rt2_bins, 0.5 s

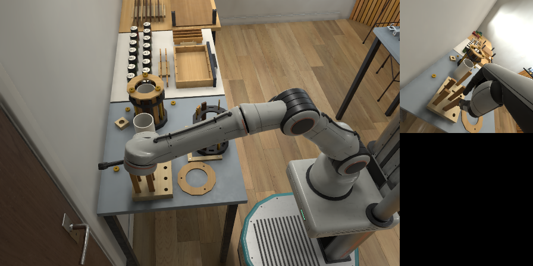R 733 -77 1043, 0 -5 -100, -1 -100 5, 4, tips 22 48 176, 23 85 178, 9 62 106, -14 57 93, -30 56 84. Base. Camera 618 544 1950, -8 -63 -77, -99 12 0

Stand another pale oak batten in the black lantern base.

0 128 127 108 128 128 128 246 128 128 128 128 128 128 128 128 128 128 128 128 128 128 128 128 128 128
